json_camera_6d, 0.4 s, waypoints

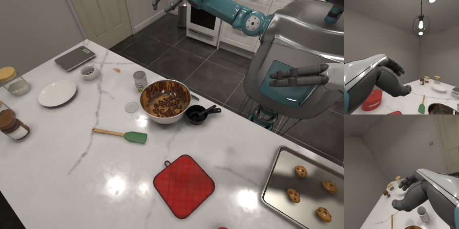R -34 -365 592, -62 78 -9, -74 -54 40, 41, tips 16 21 124, 21 76 125, 4 79 125. L 248 -83 405, -74 -4 68, 67 -15 72, 41, tips 16 -22 124, 21 -76 125, 4 -79 125. Camera 710, -3 -59 -81
{"right": {"position": [-0.034, -0.365, 0.592], "rotation": [-0.262, -0.317, -0.911, -0.740, -0.540, 0.401], "gripper": 0.041, "thumb": [0.016, 0.021, 0.124], "index": [0.021, 0.076, 0.125], "middle": [0.004, 0.079, 0.125]}, "left": {"position": [0.248, -0.083, 0.405], "rotation": [-0.071, -0.987, -0.142, 0.674, -0.152, 0.723], "gripper": 0.041, "thumb": [0.016, -0.022, 0.124], "index": [0.021, -0.076, 0.125], "middle": [0.004, -0.079, 0.125]}}

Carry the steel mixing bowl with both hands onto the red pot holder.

{"right": {"position": [-0.047, -0.333, 0.643], "rotation": [-0.422, -0.264, -0.867, -0.678, -0.543, 0.495], "gripper": 0.043, "thumb": [0.015, 0.018, 0.124], "index": [0.021, 0.077, 0.125], "middle": [0.004, 0.077, 0.125]}, "left": {"position": [0.194, -0.087, 0.466], "rotation": [0.102, -0.956, 0.275, 0.712, 0.263, 0.650], "gripper": 0.044, "thumb": [0.015, -0.017, 0.124], "index": [0.021, -0.077, 0.125], "middle": [0.004, -0.077, 0.125]}}
